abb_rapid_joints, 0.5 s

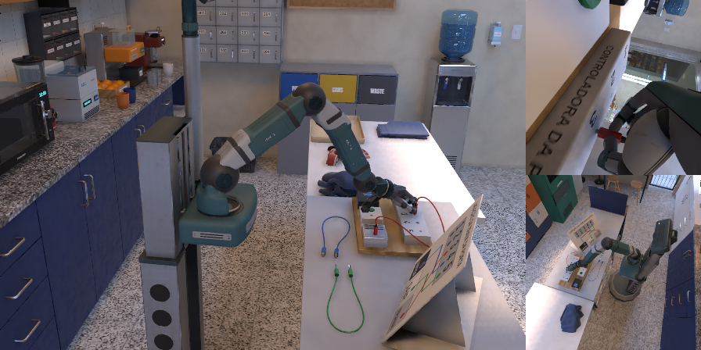R joints -27 47 103 -35 -68, 682 287 73, 82 -21 -54, 26 96 2, 1, tips 17 34 106, 19 56 108, 6 45 62. Torso joints 656. Base. Camera 380 -1381 855, -13 92 -38, 99 14 1
MoveAbsJ [-26.9,47.0,102.8,-35.2,-68.1], vmax, fine, tool0;
g_MoveTo 1.1;
Set_thumb [16.8,34.3,106.4];
Set_index [18.9,56.0,108.4];
Set_middle [6.5,44.8,62.4];
Set_torso [655.8];
Set_base [0.0,0.0,0.0];

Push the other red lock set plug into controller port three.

MoveAbsJ [-26.9,49.1,102.0,-36.0,-68.0], vmax, fine, tool0;
g_MoveTo 0.0;
Set_thumb [21.0,54.0,95.6];
Set_index [22.6,36.8,94.2];
Set_middle [6.5,44.6,62.3];
